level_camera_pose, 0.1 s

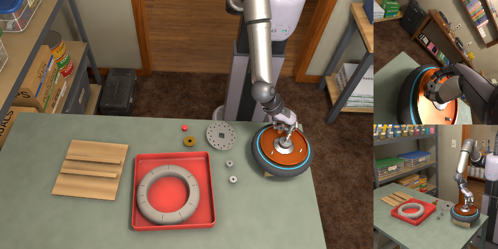R 324 860 599, 0 100 -1, 97 0 -24, 29, tips 13 19 104, 20 60 106, 6 60 105, -8 34 55. Base. Camera 984, 0 81 58, 100 0 0
R581715400500600499597500476029t500500500i500500500m500500500r500500500 B500500500

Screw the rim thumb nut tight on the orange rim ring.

R581715400500600500592500540024t500503500i500495499m500497500
